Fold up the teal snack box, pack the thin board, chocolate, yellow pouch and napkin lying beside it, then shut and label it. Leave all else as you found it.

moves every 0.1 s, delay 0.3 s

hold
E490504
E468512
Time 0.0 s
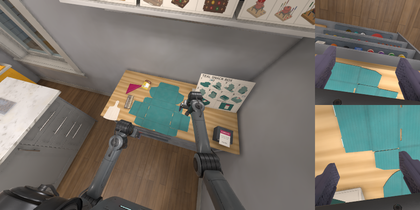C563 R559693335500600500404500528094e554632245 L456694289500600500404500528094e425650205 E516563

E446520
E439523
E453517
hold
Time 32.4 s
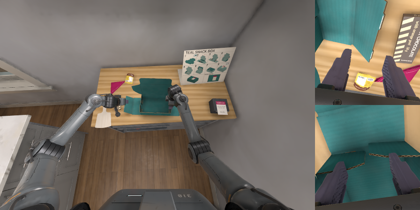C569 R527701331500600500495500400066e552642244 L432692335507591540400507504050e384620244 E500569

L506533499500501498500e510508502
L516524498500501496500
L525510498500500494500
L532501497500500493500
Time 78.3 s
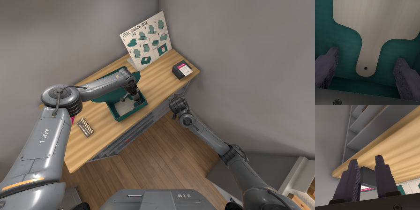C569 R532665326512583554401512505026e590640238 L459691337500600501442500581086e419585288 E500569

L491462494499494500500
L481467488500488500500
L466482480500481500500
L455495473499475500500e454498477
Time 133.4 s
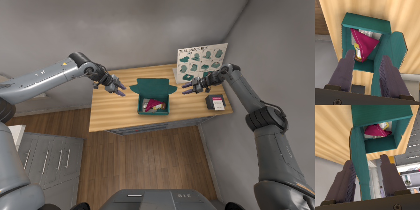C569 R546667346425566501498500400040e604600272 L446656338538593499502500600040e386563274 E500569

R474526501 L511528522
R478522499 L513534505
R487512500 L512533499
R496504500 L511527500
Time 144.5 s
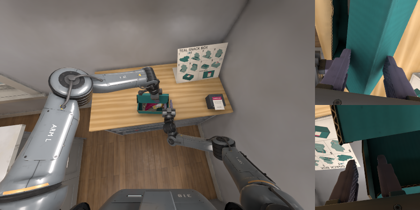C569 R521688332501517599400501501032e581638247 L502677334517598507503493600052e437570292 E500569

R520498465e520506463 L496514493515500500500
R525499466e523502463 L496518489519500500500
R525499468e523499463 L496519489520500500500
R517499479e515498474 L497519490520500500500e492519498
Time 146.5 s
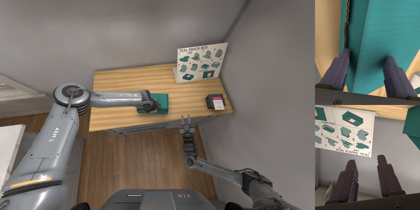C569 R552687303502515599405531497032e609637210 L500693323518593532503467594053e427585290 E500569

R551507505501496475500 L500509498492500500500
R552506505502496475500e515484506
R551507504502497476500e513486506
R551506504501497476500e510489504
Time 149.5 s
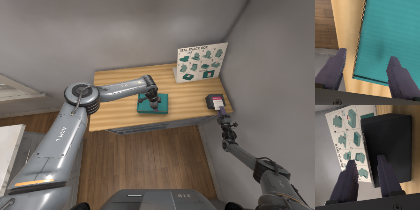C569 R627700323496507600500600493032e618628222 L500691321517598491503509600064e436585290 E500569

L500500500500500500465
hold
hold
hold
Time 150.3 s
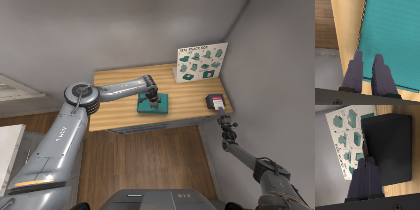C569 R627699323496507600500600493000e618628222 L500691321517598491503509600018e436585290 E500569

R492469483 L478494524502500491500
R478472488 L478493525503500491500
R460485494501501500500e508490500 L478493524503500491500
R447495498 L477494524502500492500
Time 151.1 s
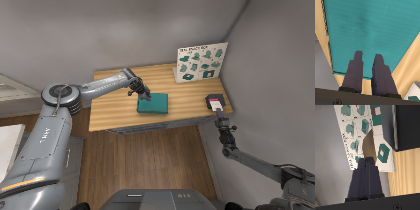C569 R610685315497507600500600493000e631615217 L485686338537593496505502600018e420583288 E500569

R445499500e478521507
R444499500e475522508
R444499501500501500500e472523507
R445499500
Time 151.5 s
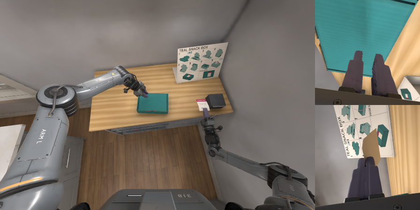C569 R586685315499507600500600493000e624623218 L480685343542591498505500600018e417584288 E500569

R445498500501501500500e465526497
R445498500
R445499499500501500500e459524496
R447499502e456521495
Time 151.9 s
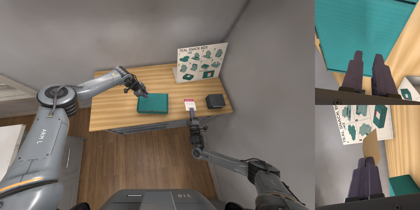C569 R561684316500507600500600493000e612633221 L481685343542591498505500600018e417584288 E500569

R448501504500501500500
R450502506
R452502509500501500500
R455502510
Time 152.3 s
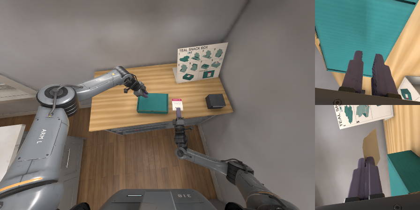C569 R536684316502507600500600493000e593644219 L481685343542591498505500600018e417584288 E500569

R455503511499501501500
R455503511
R454503511500501500500
R465502509
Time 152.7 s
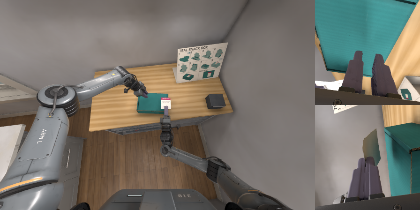C569 R515685320503506600500600494000e572649222 L481685343542591498505500600018e417584288 E500569

R484501504e484497507
hold
hold
hold
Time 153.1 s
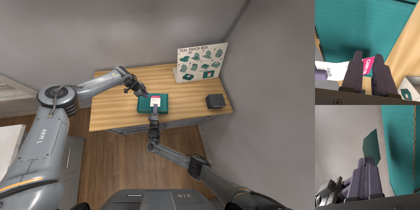C569 R496686325505506600500600494000e551648225 L480685343542591498505500600018e417584288 E500569

hold
R502511503499500500500 L515502500
R504521505497499500500 L530504499
R504521502491499500500 L536505499
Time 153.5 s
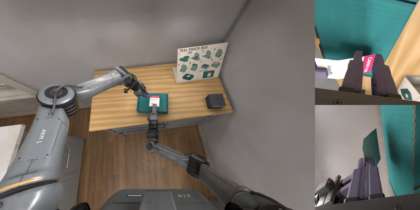C569 R495686325505507600500600493000e550648227 L481685343542591498505500600018e417584288 E500569

R501518498486500500500 L534506499
R499511497490500501500 L526511499
L517516499500499500500
R500500500499500500500 L509520500
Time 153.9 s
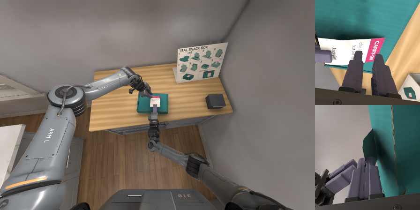C569 R497693326504513599500599487000e550648227 L491686342542591498505501600018e424586289 E500569

L503522500
L500517500
R500500500 L500511500
hold
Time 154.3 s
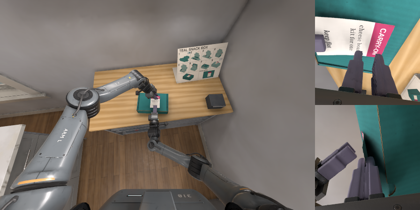C569 R496695325504522597499597478000e552648226 L500693342542591498504501600018e434591288 E500569

L499504500
L499503500
hold
R500500500500500500516
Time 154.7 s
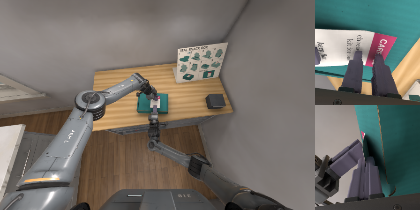C569 R496696325504523597499597477000e552648226 L500698342543590497504501600018e437595288 E500569

hold
hold
R500499500
hold
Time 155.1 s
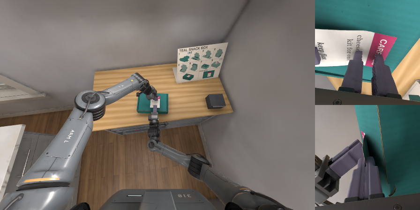C569 R496696325504523597499597477000e552648226 L500698342543590497504501600018e437595288 E500569

hold
R500500498
R500496489
R500491478 L499501499
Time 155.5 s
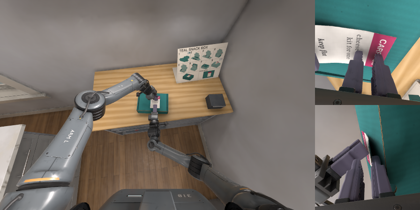C569 R496695325504523597499597477016e552648226 L500698342543590498504500600017e437595287 E500569

R499490471 L499491496
R498490468502500500500 L499480492e479483504
R498486468504500500500e504503476 L499481485e474483503
R499484470505500500500e502502471 L499491476
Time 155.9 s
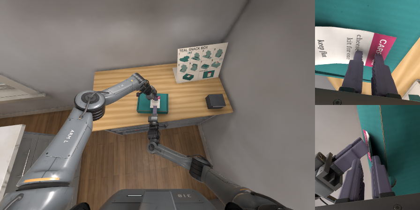C569 R496694322504523597499597477016e554649223 L500698342543590498504500600018e437595287 E500569

R500490481e500501481 L500498472
R500496494 L499501475500500500500
L499510486
R500500501 L500518494
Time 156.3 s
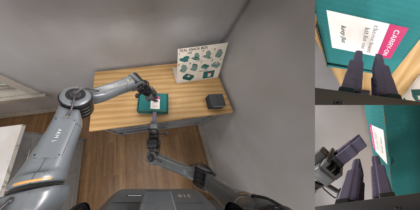C569 R496687307503518598499598482016e557651213 L499691335542591498504500600018e426589288 E500569

L501517497
L500512499
L499506501
hold
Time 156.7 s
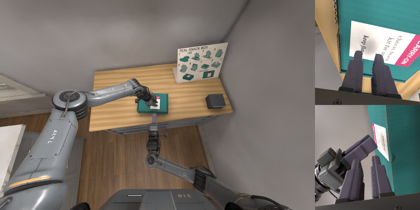C569 R496686305504518598499598482016e557651211 L499695328542591498504500600018e422592287 E500569

hold
R508494495500500500540e508501491 L500489500500500500540
R516487490500500500540e516501481 L499477500500500500540
R519485488500500499540e519500478 L495470501500500500540
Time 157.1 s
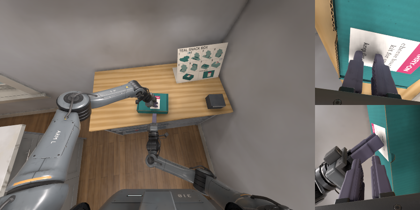C569 R496686305504518598499598482016e557651211 L499698328542591498504500600018e423593286 E500569

R518485488500500499540e518500479 L489469501500500500540
R517485488501500500540e519499483 L480470501500500500526
R517486489501500500528 L474473500
R511492494 L471474501
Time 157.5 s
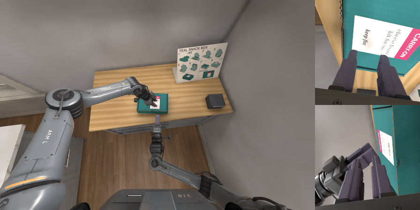C569 R502681301504518598500598482024e563651205 L497688328542591498504500600040e419588287 E500569

R503498498 L471474501
L470474501
L473476501e479481492
L484486500
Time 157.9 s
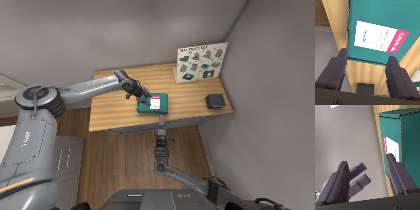C569 R508676297504518598500598482056e570650199 L488677328542591499504500600059e407580285 E500569

L495496500
L500500500
hold
hold
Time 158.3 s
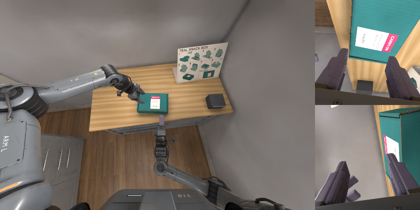C569 R508676297504517598500599483060e570650199 L477667329542591498504500600059e398573282 E500569

hold
hold
hold
hold
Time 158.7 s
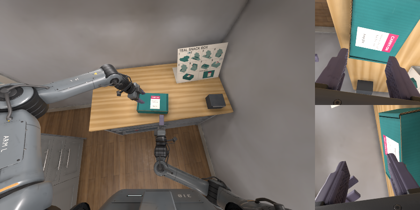C569 R508676297504517598500599483060e570650199 L477667329542591498504500600059e398573282 E500569

hold
hold
hold
hold
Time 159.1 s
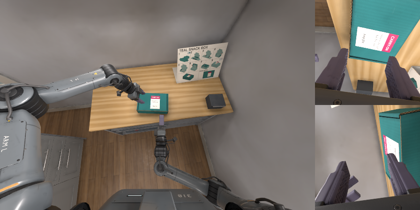C569 R508676297504517598500599483060e570650199 L477667329542591498504500600059e398573282 E500569

done
